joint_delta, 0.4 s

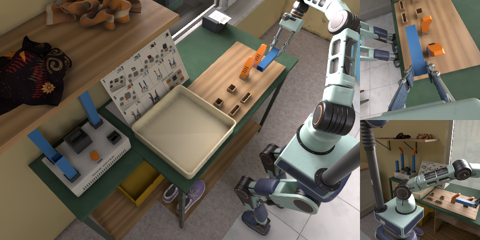R joints 65 62 26 54 -2 92 43, 421 -385 99, 0 53 -85, 100 1 0, 35. Torso joints 314. Base. Camera 92 756 1095, 36 -41 -84, -75 -66 0

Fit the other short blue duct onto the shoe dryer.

R493480508449522573504489 B500500500
